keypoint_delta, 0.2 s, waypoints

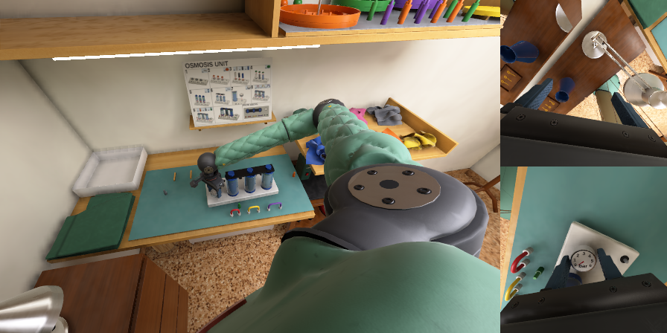R -171 764 549, 0 100 1, -78 0 62, 51. L -641 325 -115, 0 100 0, 73 0 68, 110. Base. Head -43 46. Camera 838, 0 73 69, 100 0 0

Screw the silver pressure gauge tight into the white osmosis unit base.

R500500500496500515505500485 L500500500 B500500500 E501500
